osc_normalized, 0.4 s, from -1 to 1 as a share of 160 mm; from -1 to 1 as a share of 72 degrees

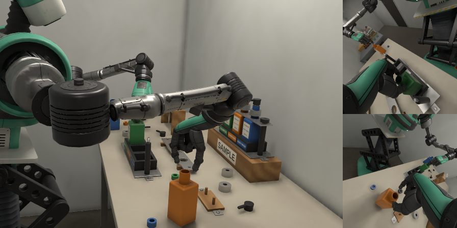R 374 -408 961, 0 -1 -100, -30 95 -1, 28, tips 15 18 124, 15 76 125, 6 44 74, -10 40 66, -22 39 59. L 450 65 936, -1 -2 -100, 48 88 -2, 11, tips 16 -29 124, 15 -66 125, 6 -45 63, -10 -43 56, -22 -41 51. Base. Camera -45 -1045 1293, 48 83 -27, 87 -49 6

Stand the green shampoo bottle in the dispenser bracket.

[0.000, 0.000, 0.000, 0.000, 0.000, 0.000, 0.43, 0.000, 0.000, 0.000, 0.000, 0.000, 0.000, 0.000, 0.000, 0.000, 0.000, 0.000, 0.000, 0.000, 0.000, 0.000, -0.002, 0.000, -0.024, 0.000, 0.000, 0.000, 0.68, -0.009, 0.087, 0.020, -0.012, -0.090, 0.023, 0.000, 0.000, 0.000, 0.000, 0.000, 0.000, 0.000, 0.000, 0.000, 0.000, 0.000, 0.000]
